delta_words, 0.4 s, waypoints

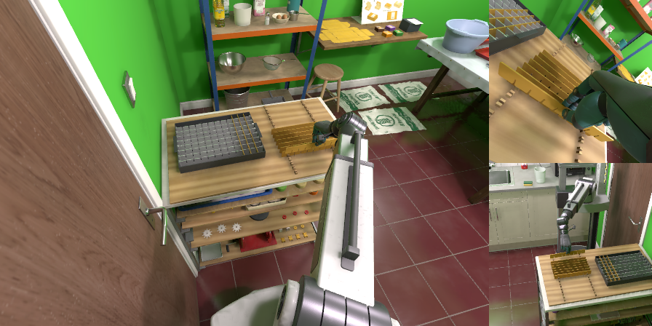R 298 695 689, -1 100 6, -23 -6 97, 0, tips 15 41 122, 24 54 121, 7 54 123, -8 28 65, -17 31 57. Base. Head -10 50. Camera 1673, 0 77 64, 100 0 0

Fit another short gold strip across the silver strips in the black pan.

R left 30 up 20 away 10 cw 7t502516493i499493498m499491496r500501498l501500501 B500500500
